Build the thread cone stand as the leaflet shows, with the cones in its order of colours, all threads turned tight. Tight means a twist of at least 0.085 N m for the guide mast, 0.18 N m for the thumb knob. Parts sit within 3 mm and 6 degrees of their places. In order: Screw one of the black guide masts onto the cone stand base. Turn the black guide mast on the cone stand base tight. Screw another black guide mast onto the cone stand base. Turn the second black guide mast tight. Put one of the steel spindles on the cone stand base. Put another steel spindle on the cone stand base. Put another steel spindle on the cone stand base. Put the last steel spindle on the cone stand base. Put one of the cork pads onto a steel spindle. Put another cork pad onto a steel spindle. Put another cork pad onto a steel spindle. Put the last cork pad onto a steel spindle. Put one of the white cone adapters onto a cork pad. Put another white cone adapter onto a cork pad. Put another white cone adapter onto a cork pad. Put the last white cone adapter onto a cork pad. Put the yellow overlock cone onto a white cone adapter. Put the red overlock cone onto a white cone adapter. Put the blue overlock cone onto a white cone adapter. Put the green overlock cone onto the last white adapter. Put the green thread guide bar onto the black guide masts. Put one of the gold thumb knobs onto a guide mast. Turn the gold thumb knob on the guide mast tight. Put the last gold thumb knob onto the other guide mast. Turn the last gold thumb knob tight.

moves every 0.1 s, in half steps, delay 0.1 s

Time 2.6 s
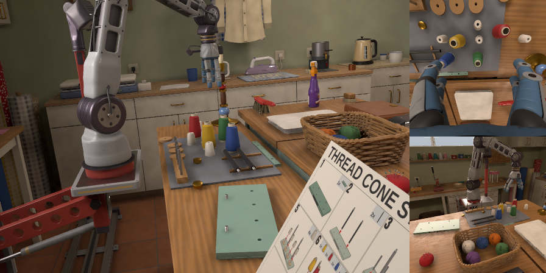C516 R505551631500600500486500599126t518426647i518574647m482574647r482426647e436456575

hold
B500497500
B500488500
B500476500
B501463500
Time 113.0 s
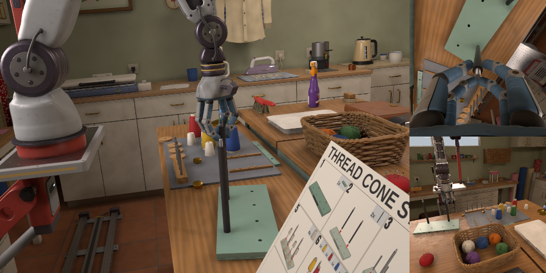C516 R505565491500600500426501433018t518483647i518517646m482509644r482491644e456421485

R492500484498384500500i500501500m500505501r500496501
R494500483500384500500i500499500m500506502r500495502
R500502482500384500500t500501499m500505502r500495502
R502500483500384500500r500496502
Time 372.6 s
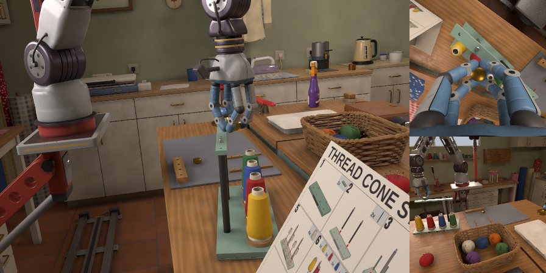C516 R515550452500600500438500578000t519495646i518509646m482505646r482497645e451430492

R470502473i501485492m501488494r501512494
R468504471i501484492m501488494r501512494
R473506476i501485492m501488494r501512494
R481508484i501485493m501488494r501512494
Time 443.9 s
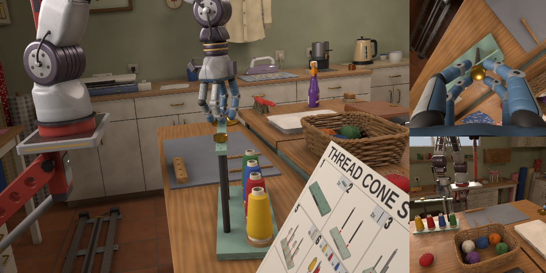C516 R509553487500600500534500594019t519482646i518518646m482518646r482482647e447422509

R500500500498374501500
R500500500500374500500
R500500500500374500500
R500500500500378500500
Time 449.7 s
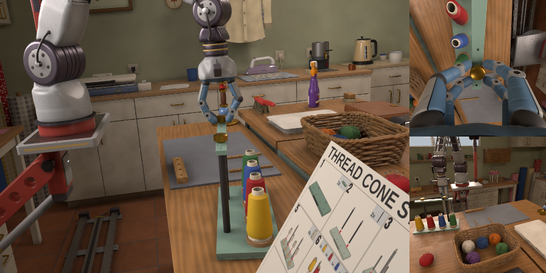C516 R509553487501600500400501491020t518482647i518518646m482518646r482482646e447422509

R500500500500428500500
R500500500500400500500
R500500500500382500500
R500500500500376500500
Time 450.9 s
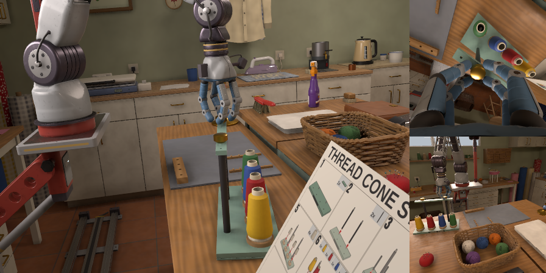C516 R508553487499600500575501434020t518482647i518518646m482518646r482482646e447422509

R500500500500376500500
R500500500500376500500
R500500500500374500500
R500500500498374501500
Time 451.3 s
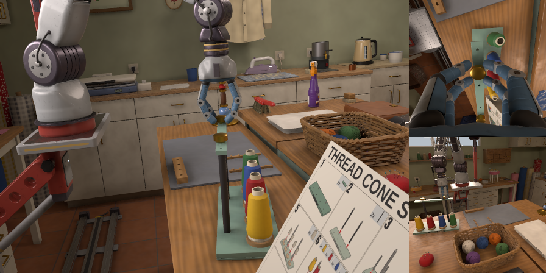C516 R509553487500600500597500525020t518482647i518518646m482518646r482482646e447422509

R500500500498374501500
R500500500500376500500
R500500500501376502500
R500500500499374502500
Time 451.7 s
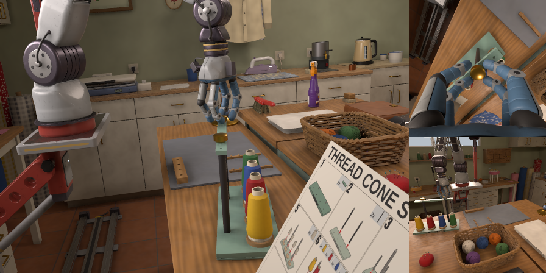C516 R509553487500600500544500590020t518482647i518518646m482518646r482482646e447422509

R500500500498374501500
R500500500500374500500
R500500500500376500500
R500500500500376500500
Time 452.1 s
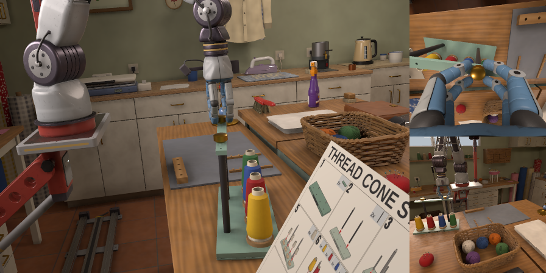C516 R509553487500600500460501591020t518482647i518518646m482518646r482482646e447422509

R498500501500386500500
R500500500500406500500
R500500500500438500500
R500500500500470500500
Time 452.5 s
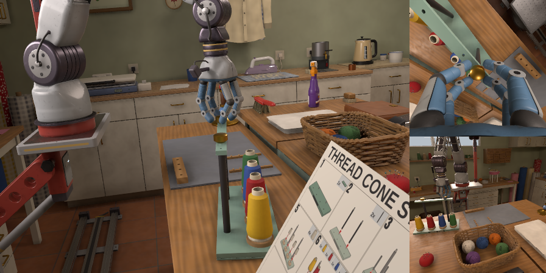C516 R509553487501600500416500555020t518482647i518518646m482518646r482482646e447422509

hold
hold
hold
R500500500500506500500t500503500i500498500m500497500r500503500
R500500500500508500500t500505500i500496500m500495500r500505500
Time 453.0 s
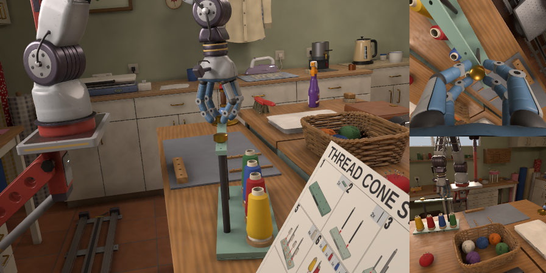C516 R508553487501600500416500554019t518482647i518517646m482518646r482482646e447422509

R500500500500510500500t500505500
R500500500500510500500t500505500i500496500m500495500r500505500
R500500500500512500500t500504500i500496500m500496500r500504500
R500500500500514500500i500496501r500500499
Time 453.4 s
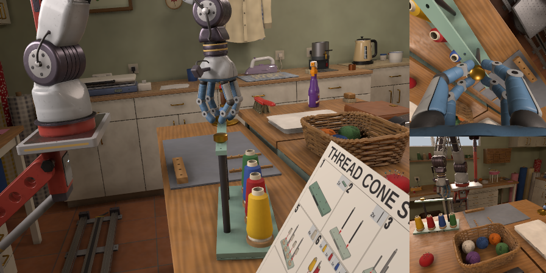C516 R509553487501600500420500560009t518488647i518513646m482513647r482487647e447422509

R500500500500532500500t500507496i500491496m500489495r500511495
R500500500500558500500t500513493i500482491m500480490r500520490
R500500500500588500500t500511495i500486493m500484492r500517493
R500498500500610500500t500508496i500489494m500487493r500514494
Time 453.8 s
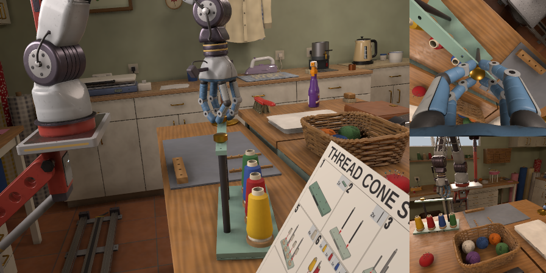C516 R509554487501600500441500580000t519492645i518508645m482509645r482491645e447422509

R500498500500622500500i500491496m500488495r500512495
R500498500500626500500m500487494
R499498498500626500500t499507497i500489495m500486494r500514494
R499498498500626500500i500487494m500484493r500515493
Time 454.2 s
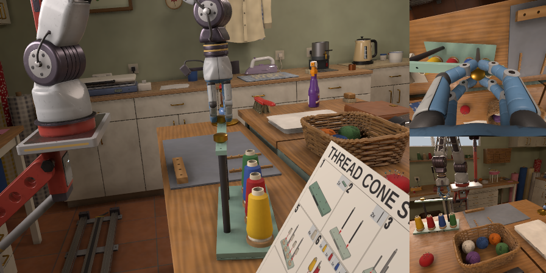C516 R509554488500600499520501598000t519493644i518508645m482509645r482491645e447422509

R499498498500626500500t499508496i500487493m500484492r500516492
R500498500500626500500r500515493
R500498500500626500500t499507497i500488494m500485493r500514494
R500498500499626498500
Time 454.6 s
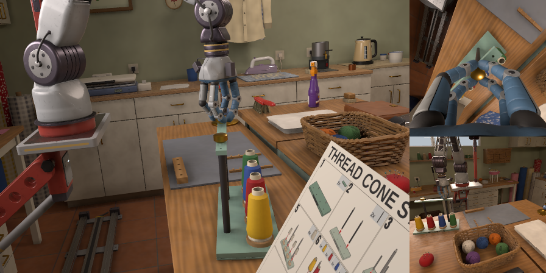C516 R509554487499600499588501548000t519494644i518508644m482509645r482492645e448422509

R499498498499626498500t499506497i500489495m500486494r500513494
R498498499501626498500i500490495m500487494r500512494
R500498500502626499500t499505497i500491495m500488494
R500498500502626499500i500491496m500489495r500511495
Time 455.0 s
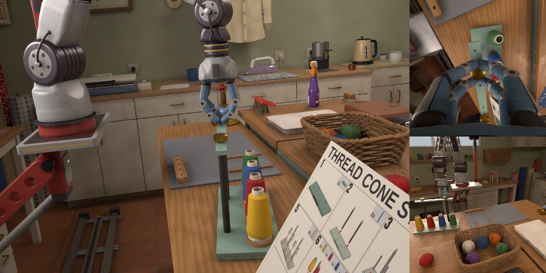C516 R509554487500600500593500464000t519494644i518508645m482509645r482492645e447422509

R500498500500626500500t499506498i500490496m500487495r500512495
R498498501500626500500t499505499i500493498m500491497r500509497
R500498500500626500500t500506498i500492497m500490496r500509497
R499498498500622500500t500507497i500491496m500488495r500508496
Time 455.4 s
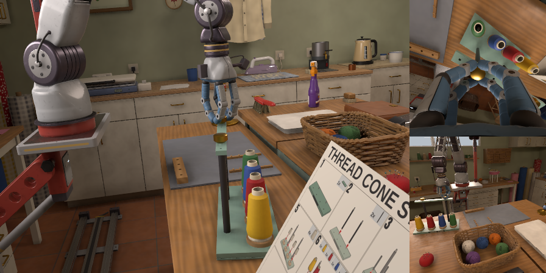C516 R509554487499600500533501406000t519491646i518507645m482509646r482494645e448422509

R499500498500604500500m500488495r500508496
R498498501499580498500t499505498i500497499m500492497r500504498
R498498501499548498500t499504499i500499500m500495498r500502499
Rt499503499i500502501m500496499r500500501
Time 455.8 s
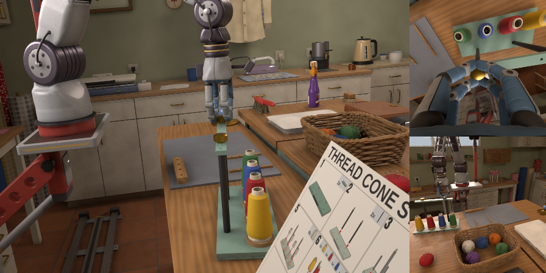C516 R509554487500600500469500405000t519492646i518504644m482508646r482496644e447422509

Rt500502499i500503501m500497499r500499500
Rt500501500m500498500r500498501
Ri500504502m500499500r500497501
R500498500500502500500t499498500i500507502m500502500r500494502
R500500500500498500500t499485501i500520503m500515501r500480503
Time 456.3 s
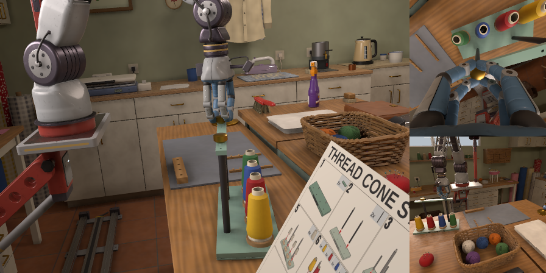C516 R509554487500600500466500406000t519491647i518504644m482509647r482496645e447422509

R500500500500494500500t499472501i500534503m500529501r500466503
R500498500500492500500t500471500i500537503m500531500r500464503
R500498500500492500500t500481499i500535501r500465501
R500500500500490500500i500515499r500485499
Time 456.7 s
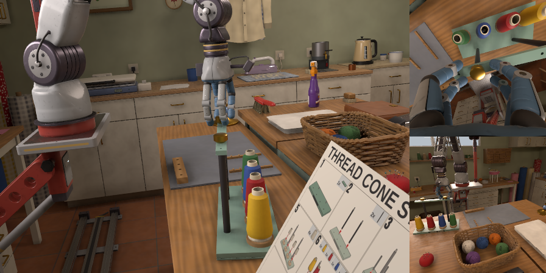C516 R509554487500600500472500404062t518460647i518538647m482539647r482462647e447422509

R500500500500480500500i500505499r500494499
R500500500500462500500
R500500500500444500500i500499500r500501500
R500500500501432502500
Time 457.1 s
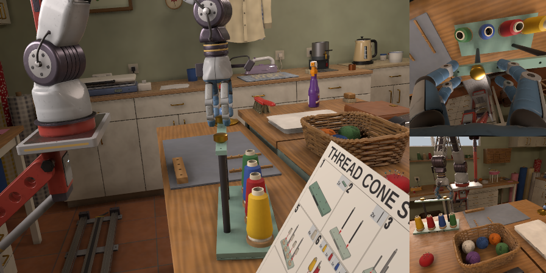C516 R509554487500600501502501400070t518457647i518543646m482543647r482457647e447422509

R500498500501444502500
R500494500500470500500
R500478500
R500456500
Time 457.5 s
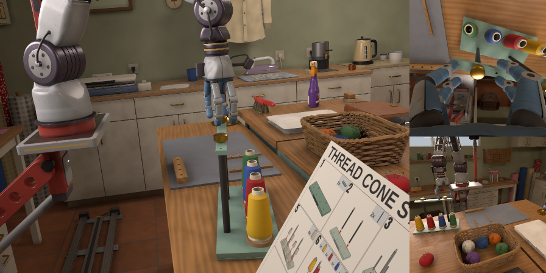C516 R509552487500600501521501402070t518457647i518543646m482543647r482457647e446422509

R496430501
R490410503500502500500
R475408508500506500500
R458420515500512500500
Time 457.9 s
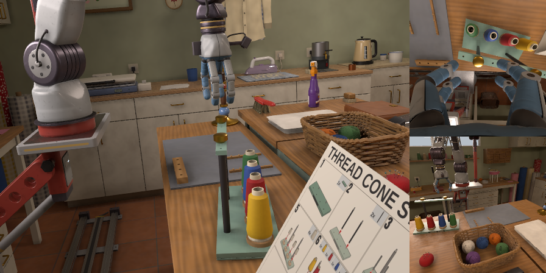C516 R507536488500600500520500402070t518457647i518543646m482543647r482457647e435416513

R436446523501520502500
R413474531501526502500
R400498536501530502500
R396512537500530500500
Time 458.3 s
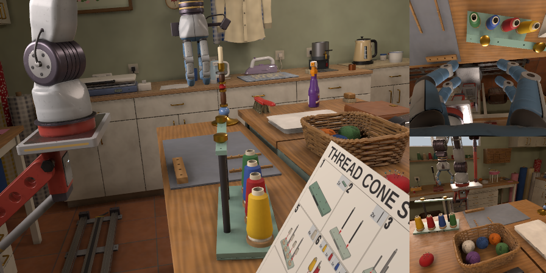C516 R490529494500600500503500400070t518457647i518543646m482543647r482457647e419410519

R415514530500526500500
R445510518500516500500
R475506508501508502500
hold
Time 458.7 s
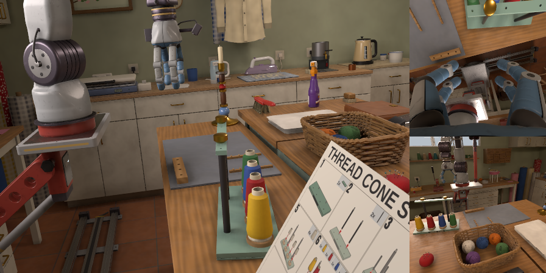C516 R478531498500600500490500400070t518457647i518543646m482543647r482457647e409408523

hold
hold
hold
hold
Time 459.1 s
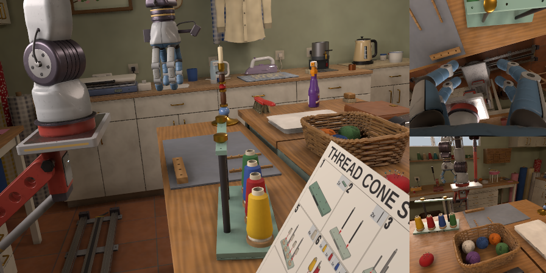C516 R478531498500600500490500400070t518457647i518543646m482543647r482457647e409408523

hold
hold
hold
hold
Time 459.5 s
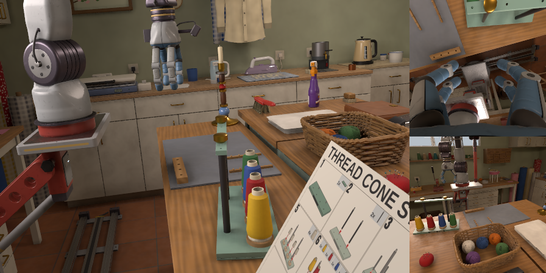C516 R478531498500600500490500400070t518457647i518543646m482543647r482457647e410408523

done
